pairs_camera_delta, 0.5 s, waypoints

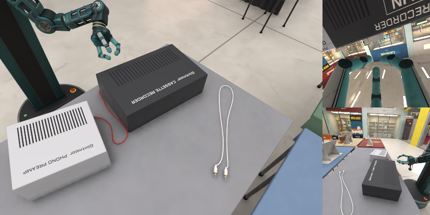R -216 -234 898, 49 76 -43, 65 -65 -40, 24, tips 0 -20 153, 17 10 153, -18 10 153. Base. Camera 1563, 6 -61 -79

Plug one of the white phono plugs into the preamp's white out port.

position x=-2 y=+8 z=-17 rotation rx=+8.4 ry=+19.9 rz=+0.5 grip=-1 index index_x=+0 index_y=+0 index_z=+0 middle middle_x=+0 middle_y=+0 middle_z=+0 | base forward=+0 left=+0 turn_left=+0.0
